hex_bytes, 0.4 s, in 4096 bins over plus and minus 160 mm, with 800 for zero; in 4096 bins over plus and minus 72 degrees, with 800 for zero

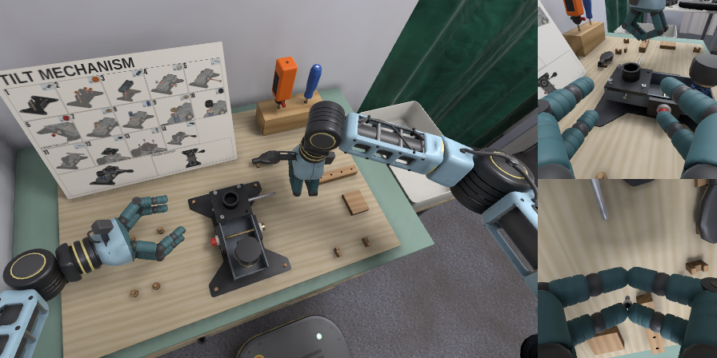R 139 615 335, -2 100 3, -9 -3 100, 0, tips 19 -6 109, 19 7 109, -19 8 109, -19 -8 109. L -141 567 203, 81 22 55, 56 1 -83, 59, tips 19 38 131, 19 -38 131, -19 -37 132, -19 38 131. Base. Camera 692, 9 87 48, 99 -11 0

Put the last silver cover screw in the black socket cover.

9E46F67EF8927FB457FFF8008008008008167FF800800800800800800800800800800800800778800800800800800800800800800800800800800800800
